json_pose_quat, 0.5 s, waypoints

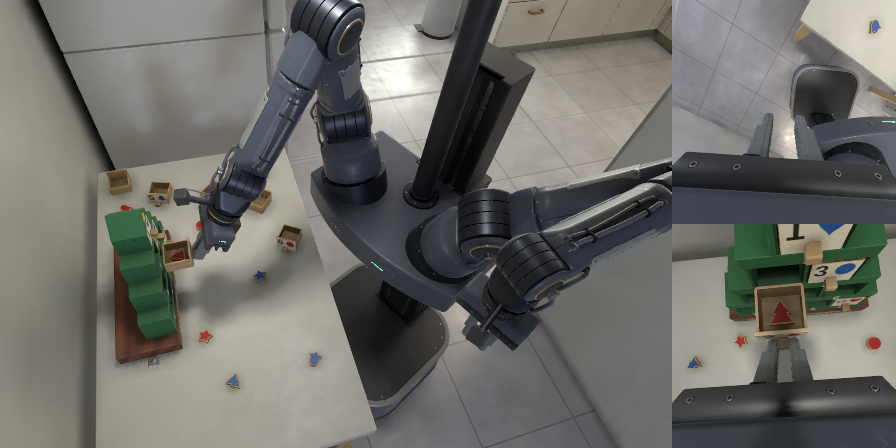R 470 -196 186, 45 -22 -87, -44 -90 0, 13. L 236 323 294, 0 0 -100, 0 -100 0, 25. Base. Camera 661 361 1012, -45 -41 -80, -73 68 7
{"right": {"position": [0.470, -0.196, 0.186], "rotation": [0.058, 0.942, -0.217, 0.251], "gripper": 0.013}, "left": {"position": [0.236, 0.323, 0.294], "rotation": [0.000, 1.000, 0.002, 0.002], "gripper": 0.025}, "base": [0.000, 0.000, 0.000]}

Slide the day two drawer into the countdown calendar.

{"right": {"position": [0.491, -0.206, 0.185], "gripper": 0.008}, "base": [0.000, 0.000, 0.001]}
